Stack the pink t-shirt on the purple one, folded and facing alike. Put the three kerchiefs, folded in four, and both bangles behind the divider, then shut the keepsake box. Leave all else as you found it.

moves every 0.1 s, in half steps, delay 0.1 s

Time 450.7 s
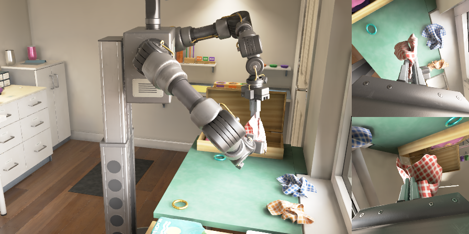C518 R587643598547524585412499548002e535591491 L583615599507600498560494420011e573524657

R500498502500500500511
hold
hold
R500500500
R500500498
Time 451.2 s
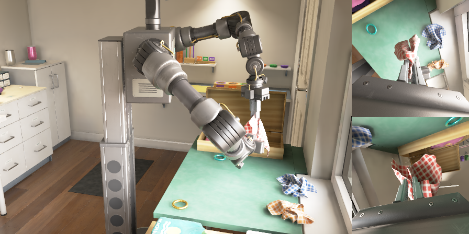C518 R587643598547524585412499548013e535591491 L583615599507600498560494420011e573524657

R498496498e506492499
R498494498e504490496
R498492498
R498492498
hold
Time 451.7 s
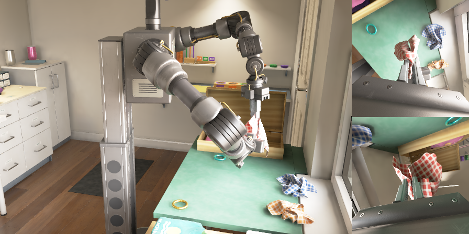C518 R587641597547524585412499548013e535589490 L583615599507600498560494420011e573524657

hold
L500500500
hold
hold
hold
hold
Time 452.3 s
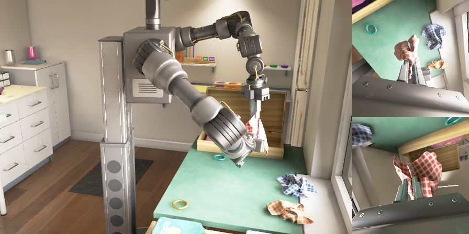C518 R587641597547524585412499548013e535589490 L583615599507600498560494420011e573524657

hold
hold
R498500500500500500496
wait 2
R500500500500500500497
hold
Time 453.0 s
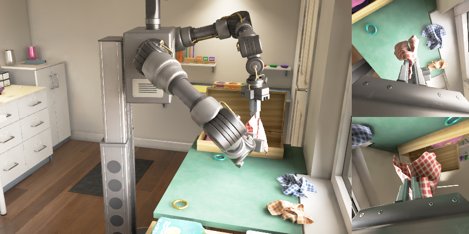C518 R587641597547524585412499548003e535589490 L583615599507600498560494420011e573524657

R500500500500500500497
hold
hold
R500498500498500500505
hold
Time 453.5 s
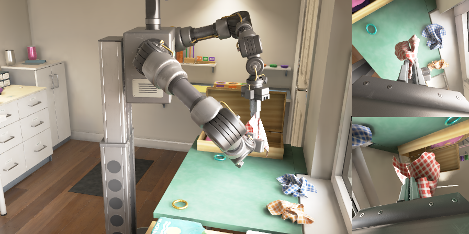C518 R587641597547524585412499548002e535589490 L583615599507600498560494420011e573524657

hold
hold
hold
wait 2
R498496496498498500500 L500500500498498502500
R496490485496496502500 L498502496496494504500
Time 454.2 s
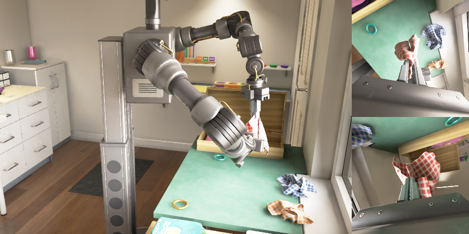C518 R587641597547525585412500548002e535589489 L583615599507600498560494420011e573524657

R495484477492492503500 L497506494491492505500
R492480469487490505500 L495508491487490507500
R490476463485488506500 L497508490485488508500
R489472458485488508500 L497508490483486510500
R489472458483486508500 L495508487483486510500
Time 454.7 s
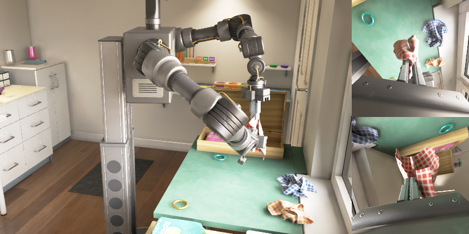C518 R585636590539534585409501542002e534580484 L583617597502599489567491427011e575527662

R489472460483486506500 L495508489483486510500
R488470462483486506500 L495508489483486510500
R490468467481488508500e502434486 L497510490483484510500
R491464471477488507500 L497510488480484512500
R493460475475486505500 L495512487480486514500
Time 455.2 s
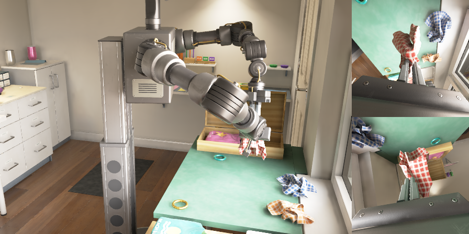C518 R582629580528549583405501531002e532564477 L582619594496596474577487438011e578535670

R493458477475486505500 L495510487480486514500
R492456479475486507500 L495510487480484514500
R493458477475488507500 L495510487480484516500
R493458477475486505500 L495510487480484516500
R492458479475486505500 L497510490480486514500
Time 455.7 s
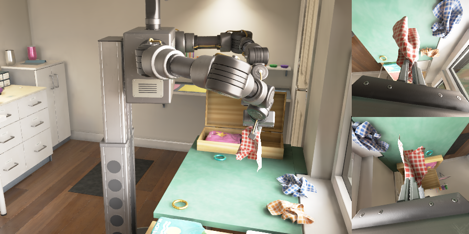C518 R580617573515569571402501519002e534545477 L580622590488588455587488453011e580548681

R494462481477488505500 L497510492482488512500
R496468483481492506500 L497508494487490511500
R497480488488494503500 L496504496491492507500
R497490494494496501500 L498502496
R498496498
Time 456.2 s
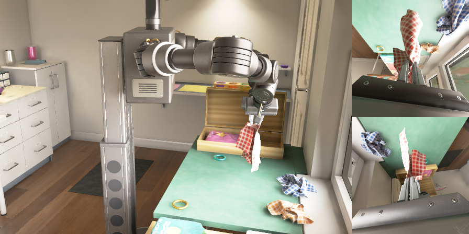C518 R579611569508578562401500512002e536535480 L580624588485582445592490461011e580555687

L500500498500500500500
hold
L500500502
hold
hold
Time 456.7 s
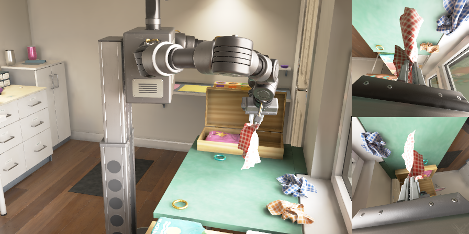C518 R579610569507578562401500512002e536535480 L580624588485582445592490461011e580555687

hold
hold
hold
hold
hold
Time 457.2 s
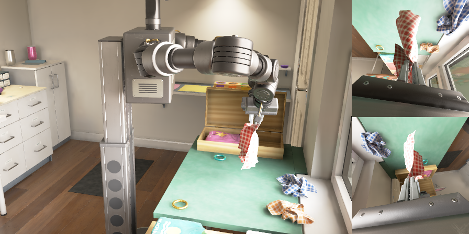C518 R579610569507578562401500512002e536535480 L580624588485582445592490461011e580555687

hold
hold
hold
hold
hold
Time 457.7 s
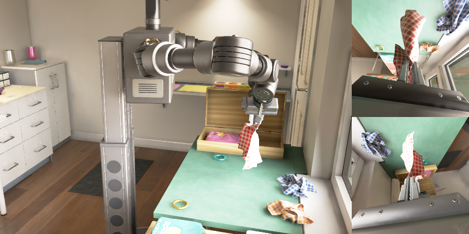C518 R579611569507578562401500512002e536535480 L580624588485582445592490461011e580555687

hold
hold
hold
hold
hold
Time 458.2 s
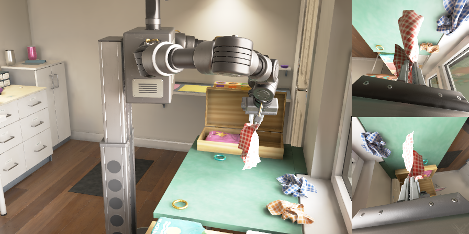C518 R579610569507578562401500512002e536535480 L580624588485582445592490461011e580555687

hold
hold
hold
hold
hold
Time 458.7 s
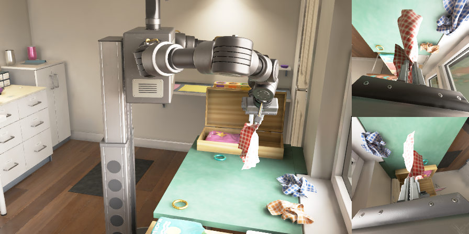C518 R579610569507578562401500512002e536535480 L580624588485582445592490461011e580555687

hold
hold
hold
hold
hold
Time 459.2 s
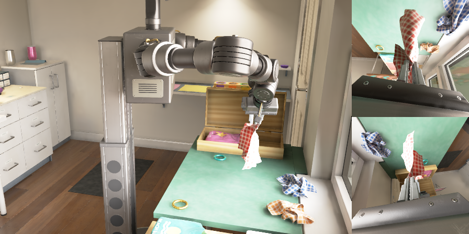C518 R579610569507578562401500512002e536535480 L580624588485582445592490461011e580555687

hold
hold
hold
hold
hold
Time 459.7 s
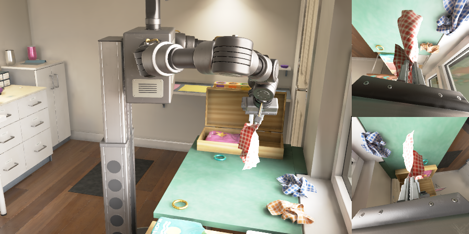C518 R579610569507578562401500512002e536535480 L580624588485582445592490461011e580555687

hold
hold
hold
hold
R500498498500500500490 L500500500500500500519
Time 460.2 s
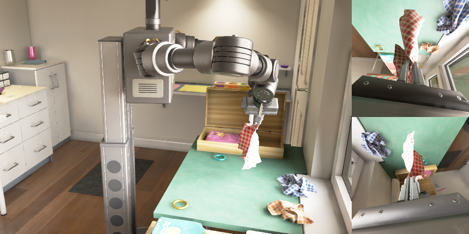C518 R579610569507578562401500512002e536535480 L580624588485582445592490461011e580555687

hold
hold
hold
hold
hold
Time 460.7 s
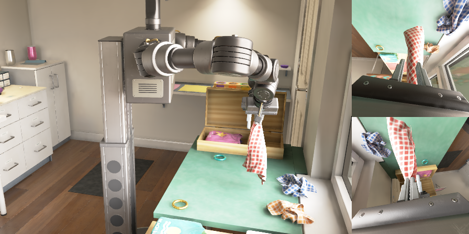C518 R579610569508578562401500512002e536535480 L580624588485582445592490461030e580555687

L500500502
R498500500 L500500502500498502500
R498498496498498500500 L500500504500496504500
R497494488494496499500 L498502504497490508500
R496488481492492501500e499472506 L497504506495484511500
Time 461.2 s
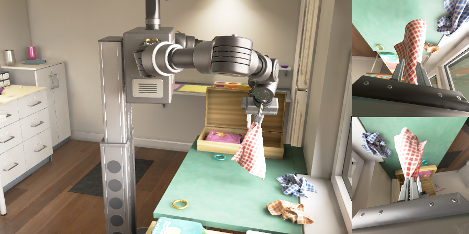C518 R579610568507579561401501511002e536535480 L580624589485582444593492463030e580556687

R495484475490488501500e499468508 L497506508492478515500
R495482471486486500500 L497506510490474519500
R494482469486486500500 L495504509490472519500
R494482469486486500500 L495506507490474519500e490534537
R494482469486488500500 L492510503488474517500e488538535
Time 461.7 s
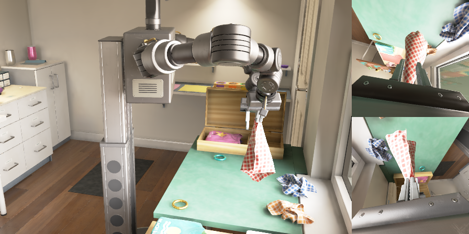C518 R578606561501585553400501501002e535528481 L579625590486575435599504483030e578563695

R495484471488488501500 L490516497487474511500e486544531
R495488473490488501500 L481526490483474504500
R497490477490488501500 L476532483478476497500
R496490479490488499500 L470538478477476493500
R496492479492488499500 L469540476475476489500
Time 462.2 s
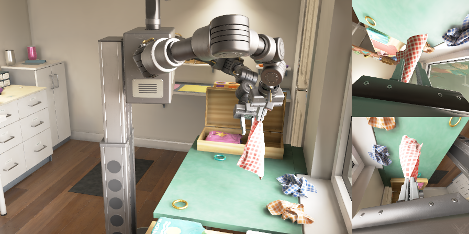C518 R577603555496590544401500490002e534522482 L575631588498564423600508504030e574577703

R498492480492488499500 L469540474475476489500
R498492480492488499500 L467542474477478489500
R496492481492488499500 L469542476477478489500
R496492481492488497500 L468540478477476489500
R496492483492488499500 L472536481479478489500
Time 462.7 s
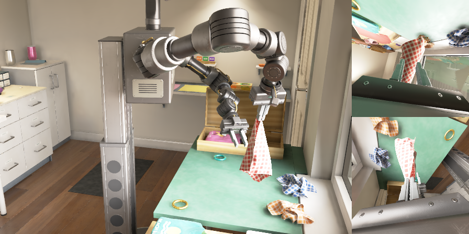C518 R576601549493592538402501480002e534519484 L567642582520546414597502523030e560602706

R498494486494490499500 L478528483481482490500
R499496490496494500500 L485520488487488492500
L493510495492494497500
L498504498
R500500500
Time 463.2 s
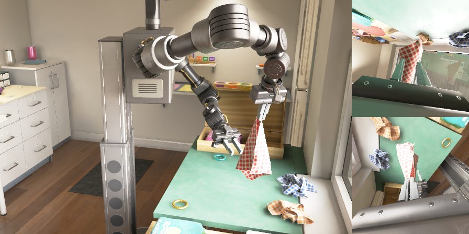C518 R576600547491594534403500474002e534516485 L563647579532535412594500534030e545620704

hold
hold
hold
hold
hold
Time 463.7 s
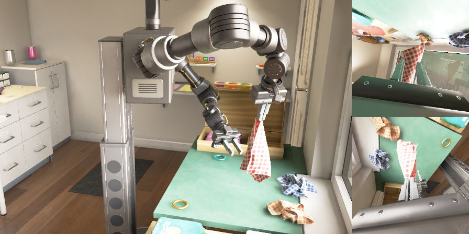C518 R575600547491594534403501474002e534516484 L563647579532534412594500534030e545620704

hold
hold
hold
hold
hold
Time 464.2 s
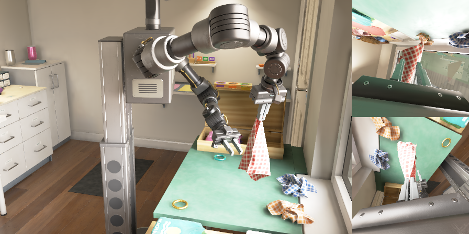C518 R575600547491594534403501474002e534516484 L563647579532534412594500534030e545620704

hold
hold
hold
hold
hold
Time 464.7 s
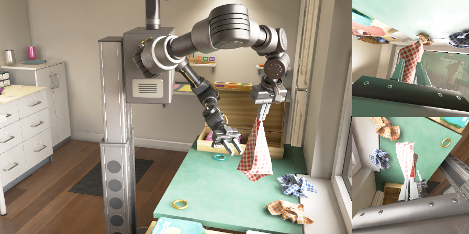C518 R575600547491594534403501474002e534516484 L563647579532534412594500534030e545620704

hold
hold
hold
hold
hold
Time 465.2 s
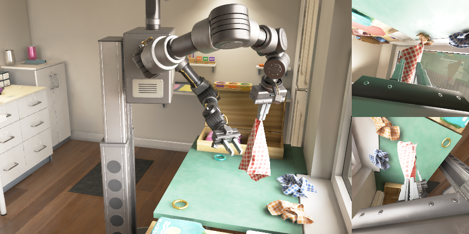C518 R575600547491594534403501474002e534516484 L563647579532534412594500534030e545620704

hold
hold
hold
hold
hold
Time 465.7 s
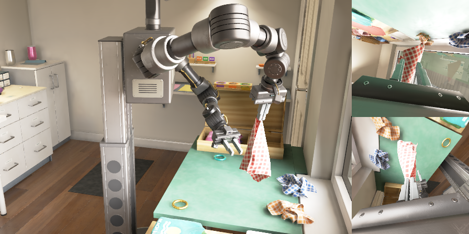C518 R575600547491594534403501474002e534516484 L563647579532534412594500534030e545620704

hold
hold
hold
hold
hold
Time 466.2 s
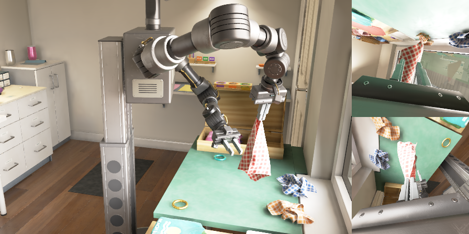C518 R575600547491594534403501474002e534516484 L563647579532534412594500534030e545620704

hold
hold
hold
hold
hold
R500500500500502500500
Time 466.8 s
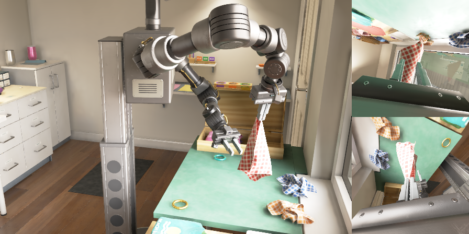C518 R575600547491594534403501474002e534516484 L563647579532534412594500534030e545620704

R500500500500506500500
R502500500500510500500
R502500500498516500500
R502500500498524500500
R502500500498528500500
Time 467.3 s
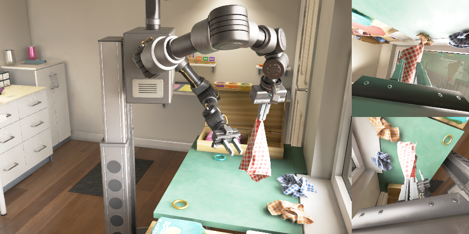C518 R576600547494594534402500483002e534517484 L563647579532534412594500534030e545620704

R502498500500532500500
R504498500500532500500e487496490
R504500500500534500500
R504500500498534500500
R502500500498534502500
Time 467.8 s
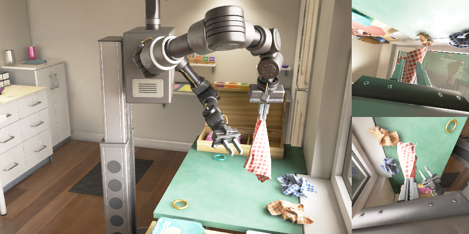C518 R577600547504594533401500511002e531517481 L563647579532534412594500534030e545619704

R502500500498534502500
R502500498498534500500
R502500498498534500500
R502500498498532502500
R502500498498534502500
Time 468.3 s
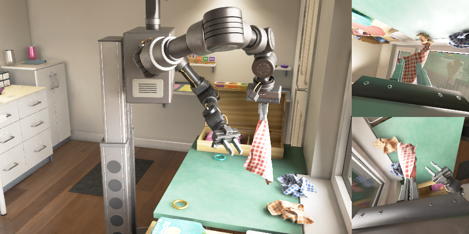C518 R577600546513595528409500543002e530518480 L563647579532534412594500534030e545619704

R504500500498534502500
R502500500498534502500
R502500498498534502500e507486511
R502500496498532502500
R502500498498532502500
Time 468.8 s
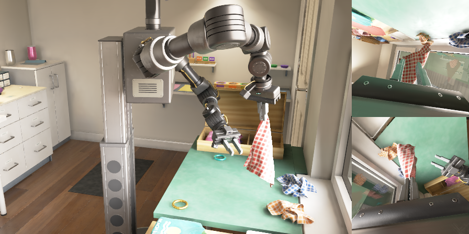C518 R578600546519596522426500567002e531516482 L563647579532534412594500534030e544619704

R502500498498534502500
R502500498498534502500
R502500498498534502500
R500500498498532502500
R500498498500532502500
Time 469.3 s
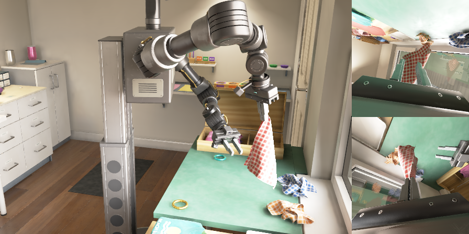C518 R579600545523596513449500586002e534514485 L563647579532534412594500534030e544619704

R500498496500534502500
R502500496500534502500
R502500498500532502500e510486517
R500500498500530502500
R500498498500528502500
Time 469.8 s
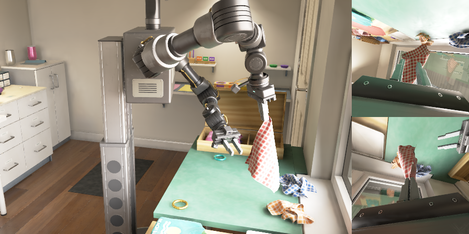C518 R579600545524597507473500596002e536512488 L563647579532535412594500534030e544619704

R500500498500520500500
R500500498500514500500
R498500498500508500500
hold
R500500500500502500500
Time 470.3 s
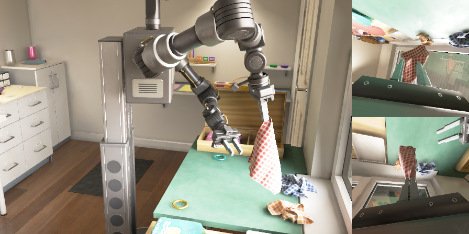C518 R579600544525597504487500599002e538510490 L563647579532534412594500534030e545620704

hold
hold
hold
hold
hold
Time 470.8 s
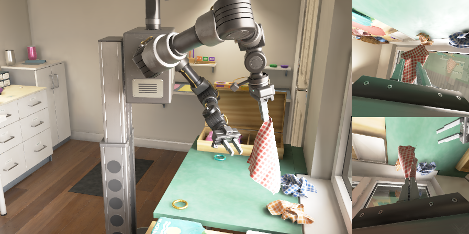C518 R579600544525597504487499599002e538511490 L563647579532534412594500534030e545620704

hold
hold
hold
hold
L500498496500496500492
L501496490498494498500e496506485
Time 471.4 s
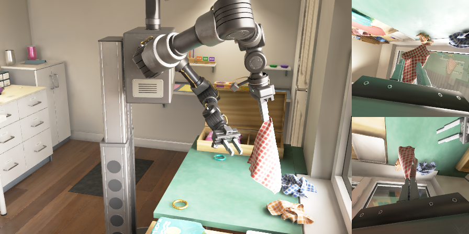C518 R579600544525597504487499599002e538511490 L563647579532534412594500534030e545620704

L501494476496488498500
L504492462494482497500
L506490452494476497500
L506490448495474495500
L506490446493472495500
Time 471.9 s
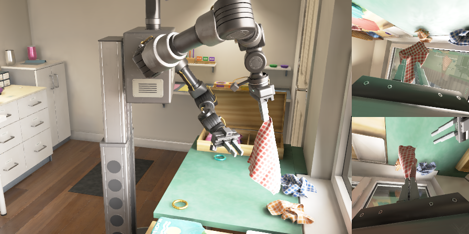C518 R579600544525597504487500599002e538511490 L564646572543531415589500545022e540625695

L508490451493472495500
L507492455495476495500e459522421
L509494461496480496500e472512430
L512498469496488498500
L515502476
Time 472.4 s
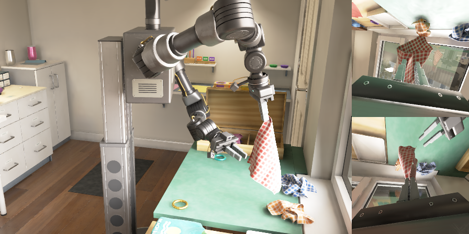C518 R579600544525597504487500599002e538511490 L566644559561525425578499563022e529632676

L516506482
L516506484
L514504484
L512504483
L509504489
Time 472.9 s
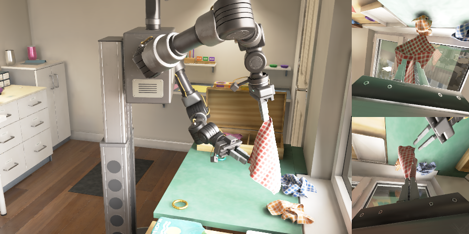C518 R579600544525597504487500599002e538511490 L570645554563524426576500565022e529631669

L505502495
hold
L500500500
hold
hold
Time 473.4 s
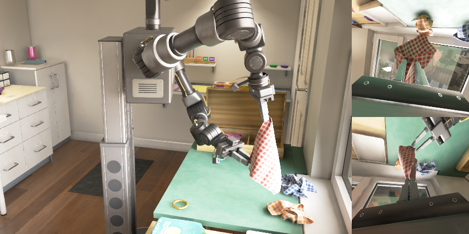C518 R579600544525597504487499599002e538511490 L571645553563524426576500565022e529631668

L500500500500500500495
hold
L500498500500500500495
L498498500500500500495
hold
L500500500500500500497
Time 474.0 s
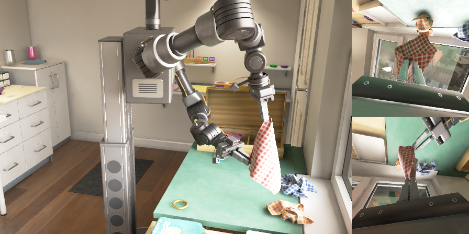C518 R579600544525597504487499599002e538511490 L571645552563524426576500565012e529631668

hold
L500500502500500500497
hold
L500500500500500500497
L500500500
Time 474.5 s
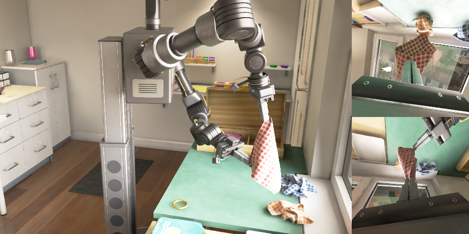C518 R579600544525597504487499599002e538511490 L571645553563524426576500565002e529631668

hold
L500500500500500500505
L500500500
hold
hold
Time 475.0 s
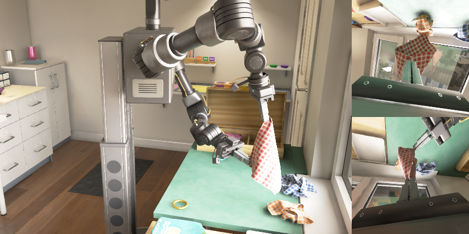C518 R579600544525597504487499599002e538511490 L571645552563524426576500565002e529631668

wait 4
L500498502
R498500502500498500500 L499498506502502500500
R498502504500494500500 L501496512506504503500
R497502508500490502500 L502492520509508505500
R497504510500486502500 L502486532513512510500
R495506511498482502500 L503484541515516512500e549474560
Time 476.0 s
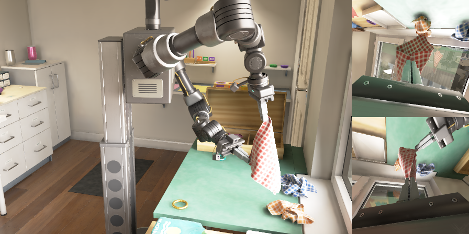C518 R579600545524597505482499598002e538511490 L571644555559529425579499562002e531630671

R492506513498480500500 L504482549519520512500
R492506515500478502500 L504480551519520512500
R492506513500476502500 L504478553521520513500
R492506513500476502500 L502478553521522513500
R492508515500476502500 L504478553523522513500
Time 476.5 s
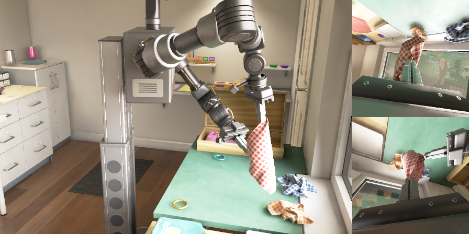C518 R577602548521597509462500593002e539512491 L572639569541548423589499546002e547620689

R494510517500476502500 L506480553525522511500
R494510517500474500500e507500509 L510478554525522511500e573422515
R494510517498474500500e509498509 L510476552525522509500e572414508
R492510519498474502500 L510476554527520509500
R491510521500476502500 L510474552527520507500
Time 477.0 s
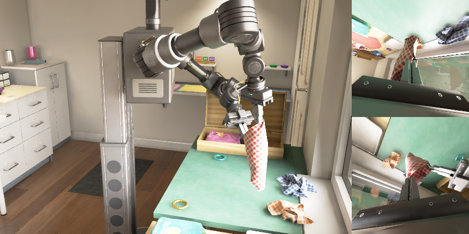C518 R575605553518598512442501582002e542513493 L574633582523566429596498529002e563602693

R492512519500474502500 L512474552527522507500
R492512519500474502500 L510474552527522507500
R491512521498474502500 L510474554527522507500e542410503
R491512523498474502500 L510474554527522507500e541398507
R491512523500474502500 L512474556527522507500e535396508
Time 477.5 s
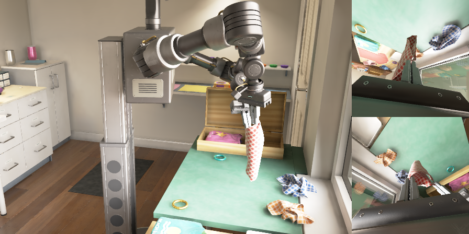C518 R573608558513598514427500569002e544515495 L576627594509580441599498512002e572586694

R491512523502474502500 L512474556528522505500e528398505
R491512523502472504500 L512476556528522503500e522400505
R491514525500470504500 L512476556528522501500e516404500
R491514527500470504500 L511478558528522501500e510408497
R491512527500472504500e514504514 L513478558526522501500e507410493
